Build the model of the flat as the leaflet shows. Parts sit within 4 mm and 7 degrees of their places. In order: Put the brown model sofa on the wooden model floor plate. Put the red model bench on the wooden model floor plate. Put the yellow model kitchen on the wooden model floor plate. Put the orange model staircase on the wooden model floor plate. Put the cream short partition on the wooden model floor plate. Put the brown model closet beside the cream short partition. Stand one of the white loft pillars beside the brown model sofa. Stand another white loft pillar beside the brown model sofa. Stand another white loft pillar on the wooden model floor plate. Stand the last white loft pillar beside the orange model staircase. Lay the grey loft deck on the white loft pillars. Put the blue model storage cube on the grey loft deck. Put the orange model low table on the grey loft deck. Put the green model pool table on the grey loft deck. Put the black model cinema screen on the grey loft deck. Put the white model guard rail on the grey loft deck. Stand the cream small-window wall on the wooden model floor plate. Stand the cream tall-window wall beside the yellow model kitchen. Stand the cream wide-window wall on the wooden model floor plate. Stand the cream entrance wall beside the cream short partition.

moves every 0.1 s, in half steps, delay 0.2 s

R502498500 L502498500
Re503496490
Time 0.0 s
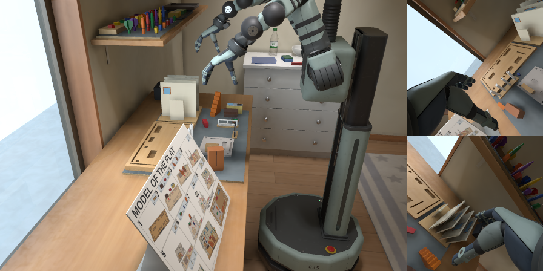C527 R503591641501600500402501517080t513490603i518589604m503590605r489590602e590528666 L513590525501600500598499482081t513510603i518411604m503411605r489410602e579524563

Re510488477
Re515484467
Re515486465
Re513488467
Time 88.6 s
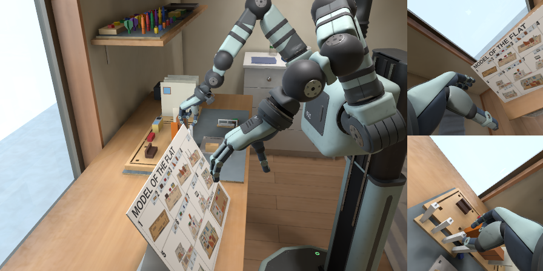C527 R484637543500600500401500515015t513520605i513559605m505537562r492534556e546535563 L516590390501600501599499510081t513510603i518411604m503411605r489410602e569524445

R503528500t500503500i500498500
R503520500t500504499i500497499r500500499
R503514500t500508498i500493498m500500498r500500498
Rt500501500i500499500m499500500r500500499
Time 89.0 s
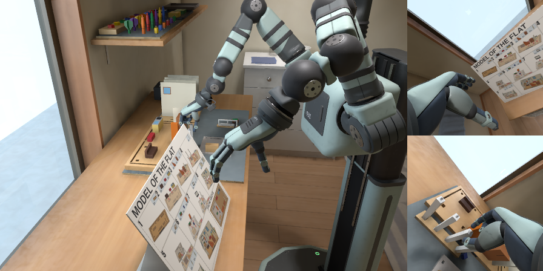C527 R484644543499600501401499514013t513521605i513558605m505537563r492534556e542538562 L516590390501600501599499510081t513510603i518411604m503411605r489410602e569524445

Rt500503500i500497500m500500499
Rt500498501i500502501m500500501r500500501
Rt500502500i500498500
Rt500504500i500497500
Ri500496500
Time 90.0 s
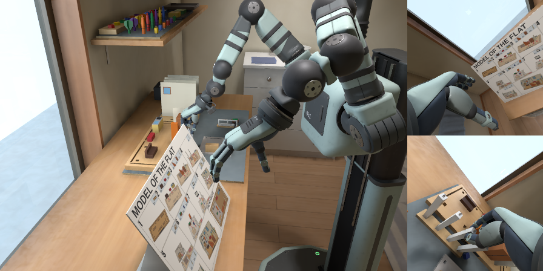C527 R484645543499600501401499514002t513529605i513551606m505537562r492534555e541538562 L516590390501600501599499510081t513510603i518411604m503411605r489410602e569524445

Rt500507498i501493498r500500497
Rm500500497
Rr500500498
Rm500500497r500500498
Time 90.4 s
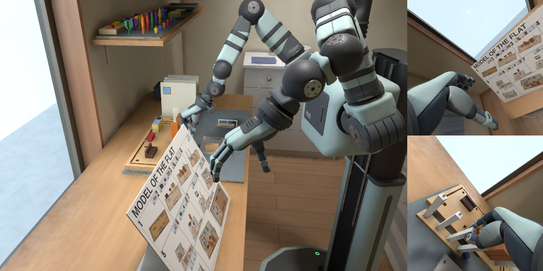C527 R484645543499600501401499514001t513530604i513550605m505537559r492534552e541539562 L516590390501600501599499510081t513510603i518411604m503411605r489410602e569524445

Rr500500498
R502494499
R503486500m500500498r500501498
R503474500
R500468500
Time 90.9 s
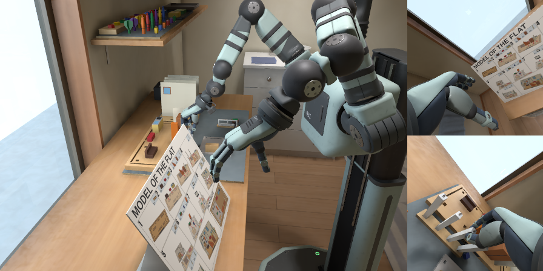C527 R484644543499600501401499514001t512530604i513550605m505537556r492534550e542538562 L516590390501600501599499510081t513510603i518411604m503411605r489410602e569524445

R485468492
R466472482
R440476470500502500500
R418478460
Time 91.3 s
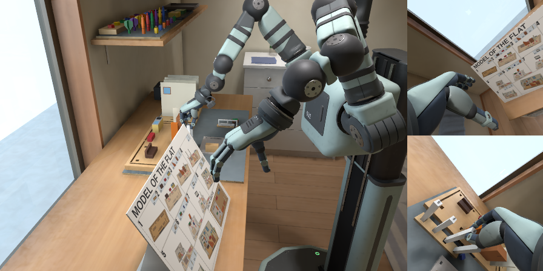C527 R482638542499600501401499514001t512530604i513550605m505537555r492535549e544535560 L516590390501600501599499510081t513510603i518411604m503411605r489410602e569524445

R408480458499502498500
R404484459
R402488464500502500500
R401494469
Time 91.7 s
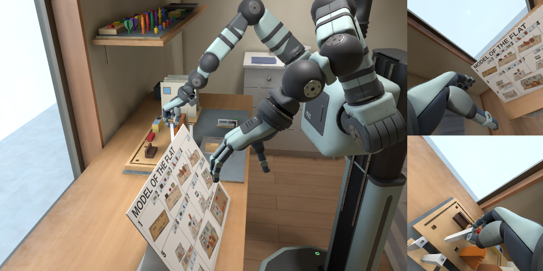C527 R463634533500600500401500516001t512530604i513550605m505537555r492535549e536540550 L516590390501600501599499510081t513510603i518411604m503411605r489410602e569524445

R405504479498504501500
R414514490
R435520498500502503500
R460524503500502503500
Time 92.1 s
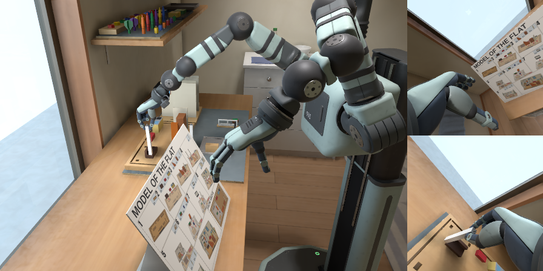C527 R442635527501600499402501518001t512530604i513550605m505537555r492535549e526554541 L516590390501600501599499510081t513510603i518411604m503411605r489410602e569524445

R484514506t502506498
hold
hold
R503498500
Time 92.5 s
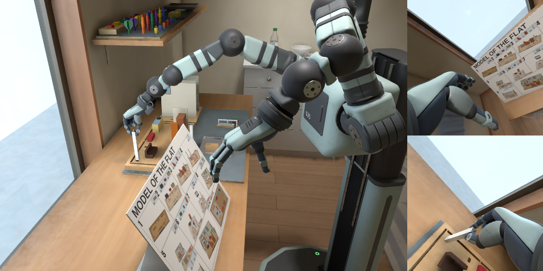C527 R434639527500600499402501519001t513530604i513550605m505537555r492535549e523560539 L516590390501600501599499510081t513510603i518411604m503411605r489410602e569524445

hold
R503502500503498503500
R503502500504496505500
hold
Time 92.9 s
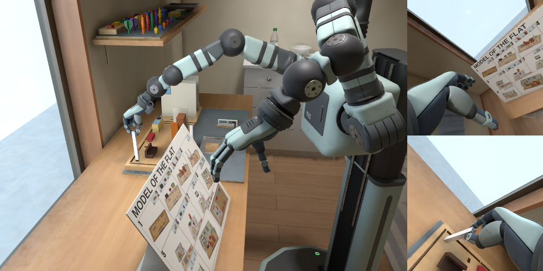C527 R435639527500600499402500519001t514530604i513550605m505537555r492535549e523560539 L516590390501600501599499510081t513510603i518411604m503411605r489410602e569524445

hold
hold
R501502502
R501508502500498500500
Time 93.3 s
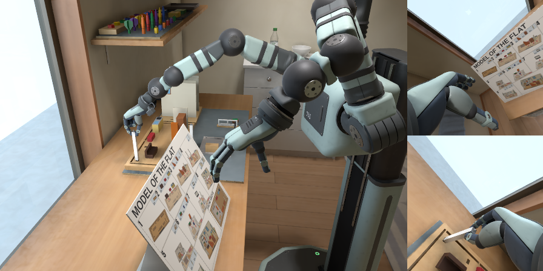C527 R435639527498600501401498517001t514530604i513550605m505537555r492535549e523560539 L516590390501600501599499510081t513510603i518411604m503411605r489410602e569524445

R504512502
R504508502
R503502500
hold
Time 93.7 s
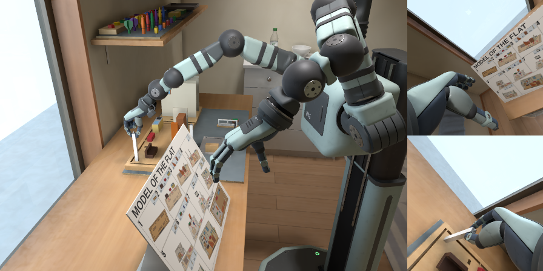C527 R435642528498600501401498516001t514530604i513550605m505537555r492535549e523561539 L516590390501600501599499510081t513510603i518411604m503411605r489410602e569524445

hold
R503504500t500506498
R503512500
R501512502
R501508502t500505499i501495499
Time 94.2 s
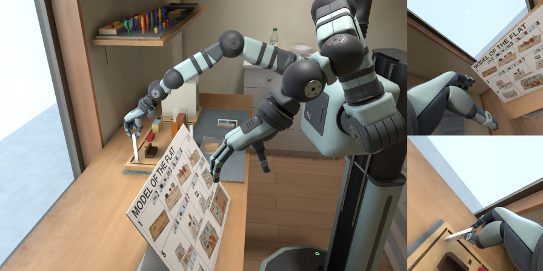C527 R435643528498600501401498516001t513530604i513550605m505537555r492535549e522562539 L516590390501600501599499510081t513510603i518411604m503411605r489410602e569524445

R503504500t500502500i500498500
Rt500499500i500501500
hold
hold
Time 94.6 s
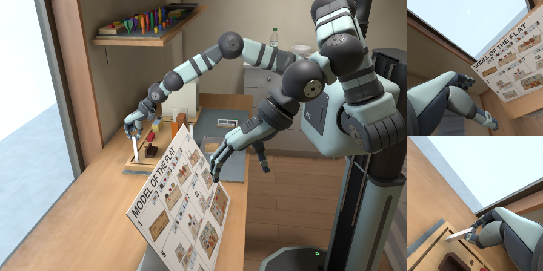C527 R435644528498600501401498516002t513529605i513551606m505537555r492535549e522562539 L516590390501600501599499510081t513510603i518411604m503411605r489410602e569524445

Rt501499500i500501500
Rt501497500i500503500
Rt500496500i499504500
Ri500502500m500500502r500499502
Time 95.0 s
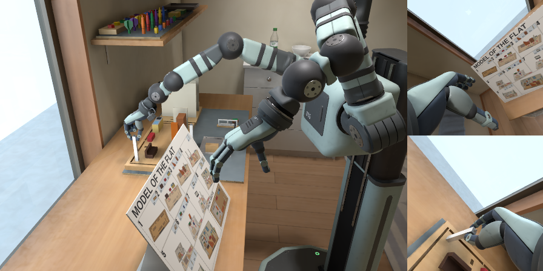C527 R435644528498600501401498516005t514527604i513553605m505537555r492535549e522563539 L516590390501600501599499510081t513510603i518411604m503411605r489410602e569524445

Ri499501500r500499504
Rt500498500m500498504r500499505
R501490502m500498504r500500504
R501478502t499499500m500499503
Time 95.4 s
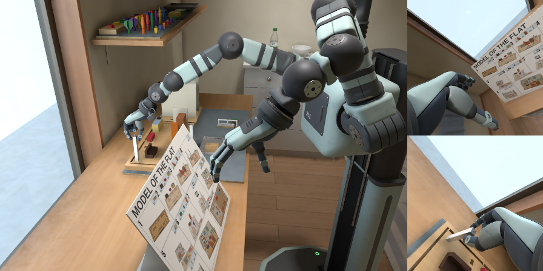C527 R435644528498600501401498516009t513524604i513555605m505536557r492534552e522563539 L516590390501600501599499510081t513510603i518411604m503411605r489410602e569524445

R503468500r500500502
R506462500t499498500i500502500m500501501r500500501
R517464507t500497500i500503500m500501501
R532470515m500501501
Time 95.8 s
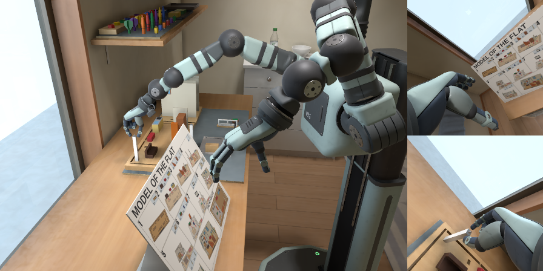C527 R435639528498600501401498516010t512523604i512556605m505535560r492534555e523559539 L516590390501600501599499510081t513510603i518411604m503411605r489410602e569524445

R553478528m500501501
R574484539499500498500m500501501
R584490544m500501501
R586494544e542456557
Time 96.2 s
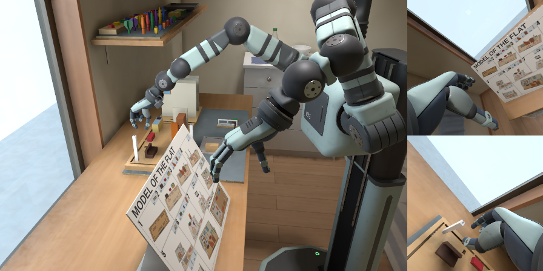C527 R445634533498600501401498516014t513521604i513558605m506536561r492534555e530548546 L516590390501600501599499510081t513510603i518411604m503411605r489410602e569524445

R586498544
R588502543500498497500
R588504543
R588504543499500498500
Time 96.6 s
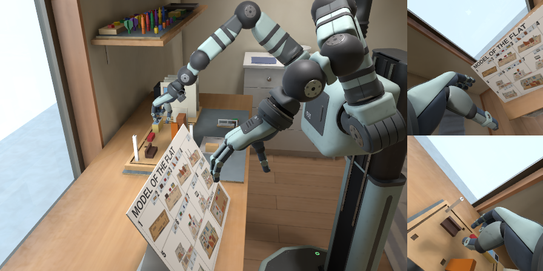C527 R463633543499600501401499515014t513520604i512558605m506537562r492534555e540539558 L516590390501600501599499510081t513510603i518411604m503411605r489410602e569524445

R580506539499500498500
R571510536
R554514525
R536516517
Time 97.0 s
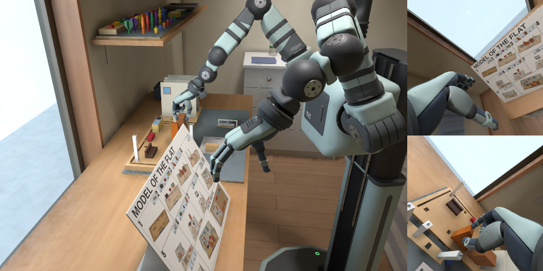C527 R481634552499600500401499515014t513520604i512558605m506537562r492534555e549535568 L516590390501600501599499510081t513510603i518411604m503411605r489410602e569524445

R518508508
R507502502
hold
hold
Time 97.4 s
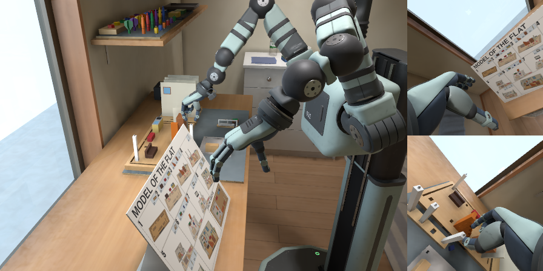C527 R485637554500600500401500515014t513520604i512558605m506537562r492534555e551535571 L516590390501600501599499510081t513510603i518411604m503411605r489410602e569524445

R504512499
R506528498
R504532499
R503528500t500501500i500498500
R503522500t500502500i500497500
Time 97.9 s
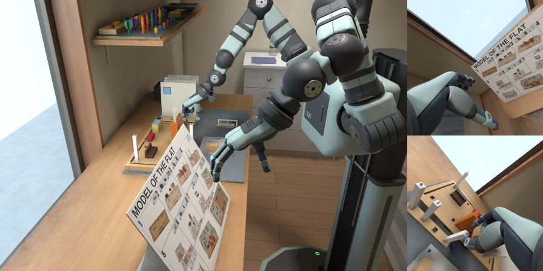C527 R486641554500600500401500515014t513520604i512558605m506537562r492534555e548537571 L516590390501600501599499510081t513510603i518411604m503411605r489410602e569524445

R502514499t501506499i501493499m500500499r500500498
Rt500502500i500499500m500500501r500500501
Rt500503499i500496499m499500500r500499500
Rt500499500i499500500m500500501r500500501
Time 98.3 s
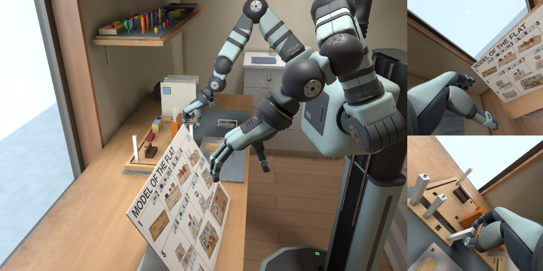C527 R486645554500600500401500515009t513524604i513554605m506537561r492534554e546539571 L516590390501600501599499510081t513510603i518411604m503411605r489410602e569524445

Rt499502500i500496500
hold
Rt500503501i501496501
Ri500496500
Rt500504500i500495500
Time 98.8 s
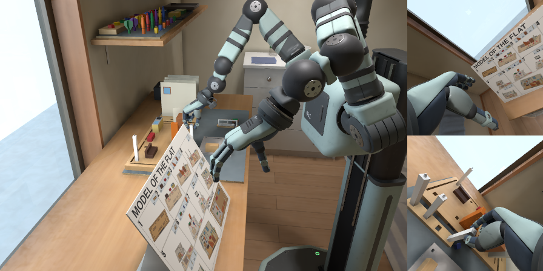C527 R486645554500600500401500515005t512526604i513551605m506537562r492534556e546539571 L516590390501600501599499510081t513510603i518411604m503411605r489410602e569524445

Rt500502500
R503500500t501505498i501494498m500500499r500500499
Rt501507498i502493497m500500497r500500497
Rt501509498i502492498
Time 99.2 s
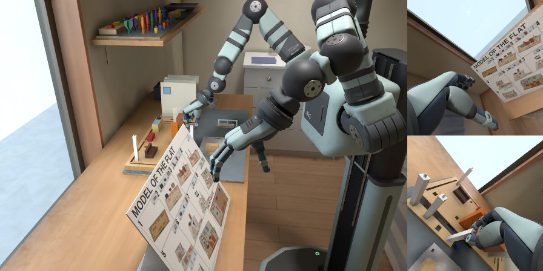C527 R486645554500600500401500515003t512527605i513548606m506537562r492534555e546539571 L516590390501600501599499510081t513510603i518411604m503411605r489410602e569524445

Ri501492498m500500497
Rm500500497r500500498
Rr500500498
hold
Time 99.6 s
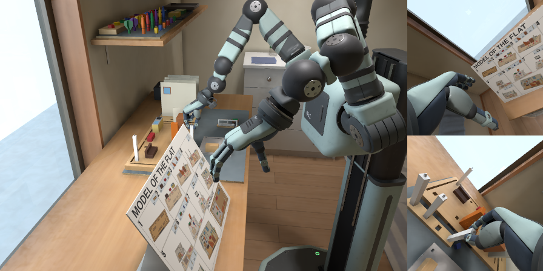C527 R486645554500600500401500515002t513528605i514548606m506537559r492534553e546539571 L516590390501600501599499510081t513510603i518411604m503411605r489410602e569524445

Rm500500498r500501498
R503496500
R503490500
R502480499
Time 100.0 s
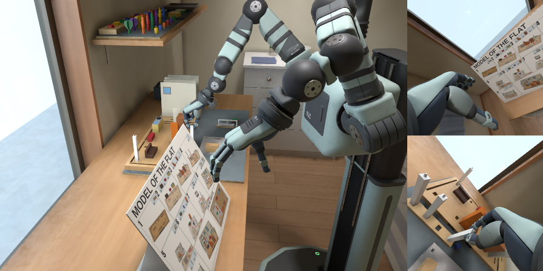C527 R486645554500600500401500515002t513528605i513548606m506537556r492535550e546539571 L516590390501600501599499510081t513510603i518411604m503411605r489410602e569524445

R502470499
R495462494
R483458483
R458458476500502500500
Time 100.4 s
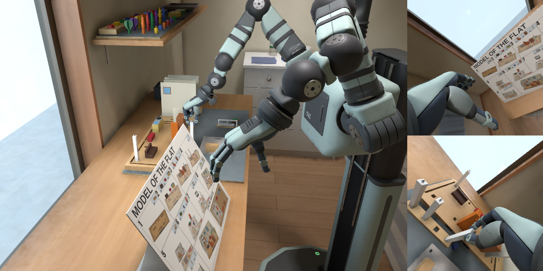C527 R485639553500600500401500515002t513528605i513548606m506537556r492535550e549536571 L516590390501600501599499510081t513510603i518411604m503411605r489410602e569524445

R429466474499504498500
R411478480500504497500
R403490495
R403500508500502500500
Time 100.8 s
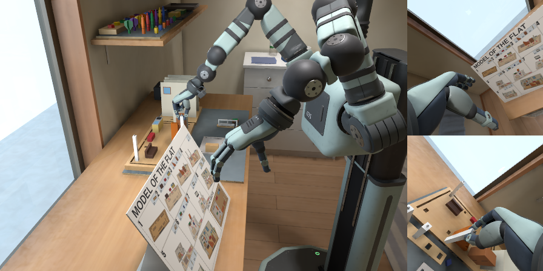C527 R471632548501600500401501517002t513528605i513548606m506537556r492535550e545536563 L516590390501600501599499510081t513510603i518411604m503411605r489410602e569524445

R404508518
R406512521498502501500
R415516521500502500500
R431518518500502500500
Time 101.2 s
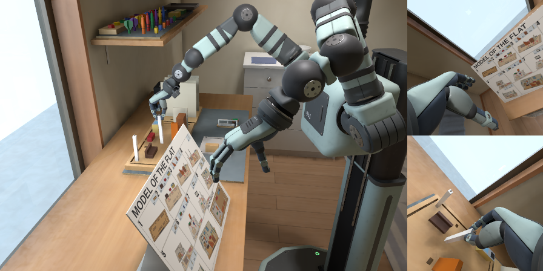C527 R450634551502600499402502519002t513528605i513548606m506537556r492535550e533547558 L516590390501600501599499510081t513510603i518411604m503411605r489410602e569524445

R454518514
R475512508
R491504505
hold
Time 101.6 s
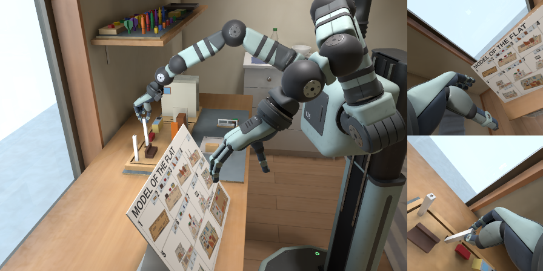C527 R438639554503600499402503519002t513528605i513548606m506537556r492535550e526557555 L516590390501600501599499510081t513510603i518411604m503411605r489410602e569524445

hold
hold
R502500499500500503500
R502502499500500506500
R504500499
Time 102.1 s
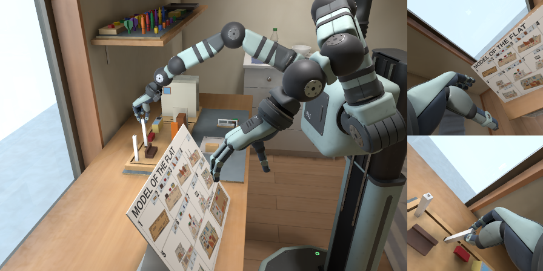C527 R438639554502600499402502519002t513528605i513548606m506537556r492535550e526557555 L516590390501600501599499510081t513510603i518411604m503411605r489410602e569524445

hold
hold
hold
R502500499498502501500
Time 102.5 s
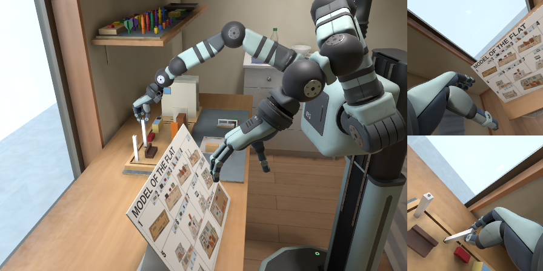C527 R438639554500600499402500519002t513528605i513548606m506537556r492535550e526557556 L516590390501600501599499510081t513510603i518411604m503411605r489410602e569524445

R503502500498504501500
R503508500500502500500
R503512500
R502510499
hold
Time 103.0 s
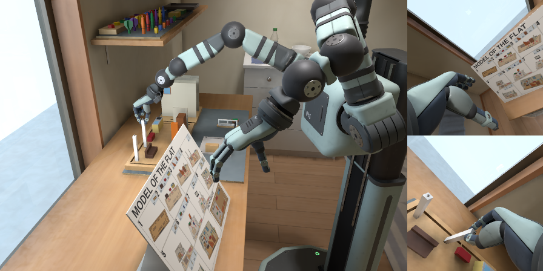C527 R438641554500600499402500521002t513528605i513548606m506537556r492535550e526558556 L516590390501600501599499510081t513510603i518411604m503411605r489410602e569524445

R503498500
R503496500
hold
hold
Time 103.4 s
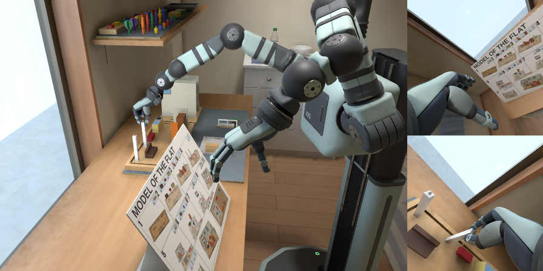C527 R438642554500600499402500521002t513528605i513548606m506537556r492535550e525558556 L516590390501600501599499510081t513510603i518411604m503411605r489410602e569524445

R503504500
R503512500
R503512500
R502508499t501506498i501494498m500500499
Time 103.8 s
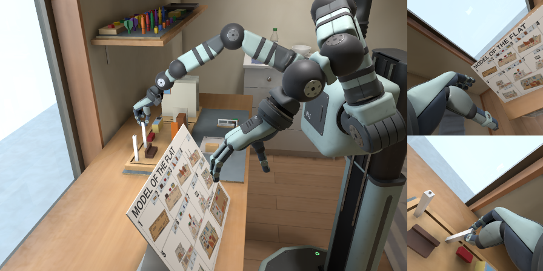C527 R438643554500600499402500521002t513528605i513548606m506537556r492535550e525559556 L516590390501600501599499510081t513510603i518411604m503411605r489410602e569524445

R502504499t500502499i500498499m500500499
Rt500499500i500501500m500500501
Rm500500501
Rt500499500i500501500
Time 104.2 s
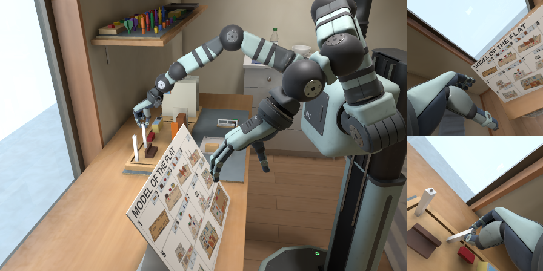C527 R438644554500600499402500521003t512527605i513549606m506537555r492535550e525560556 L516590390501600501599499510081t513510603i518411604m503411605r489410602e569524445

Rt500499500i500501500
Rt500497500i499503500
Rt500494500i499508500m500500502r500500502
Rt500496500i499506500r500499504
Rt501499500m500501503r500499504
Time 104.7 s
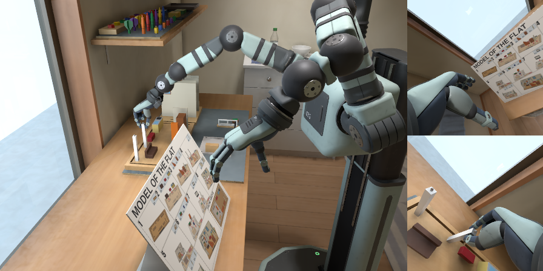C527 R438645554500600499402500521007t512524605i513551606m506537556r492535550e525560556 L516590390501600501599499510081t513510603i518411604m503411605r489410602e569524445

Ri500501499m500500502r500499503
Rt500502500i500500499r500500502
R503496500m499500502
R503488500r500500501
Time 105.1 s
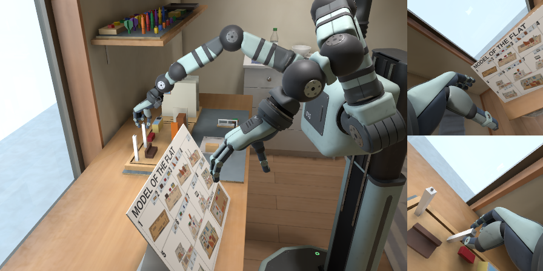C527 R438644554500600499402500521012t513522605i512556605m506537559r492534554e525560556 L516590390501600501599499510081t513510603i518411604m503411605r489410602e569524445

R503480500m500500502
R503468500
R504462499t500498500i500501500
R514468504t500497500i500503500
